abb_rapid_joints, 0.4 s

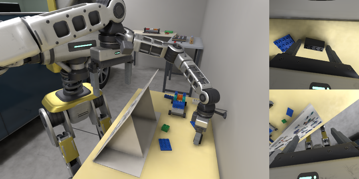R joints 100 22 -75 110 -75 104 -88, 340 -35 321, 0 0 -100, 0 -100 0, 110. L joints 75 42 -100 67 87 -67 41, 520 307 18, 0 0 -100, 25 -97 0, 84. Torso joints 409. Base. Camera 690 -303 532, -62 64 -45, 71 70 3
T_ROB_R: MoveAbsJ [100.0,21.8,-75.4,110.4,-74.5,103.5,-88.3], vmax, fine, tool0;
T_ROB_R: g_MoveTo 110.0;
T_ROB_L: MoveAbsJ [75.3,42.2,-100.4,67.5,87.3,-67.2,41.2], vmax, fine, tool0;
T_ROB_L: g_MoveTo 84.5;
Set_torso [409.2];
Set_base [0.0,0.0,0.0];

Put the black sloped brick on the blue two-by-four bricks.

T_ROB_L: MoveAbsJ [75.3,42.3,-100.4,67.6,87.2,-67.2,41.3], vmax, fine, tool0;
T_ROB_L: g_MoveTo 50.5;
Set_base [-0.2,0.1,0.0];
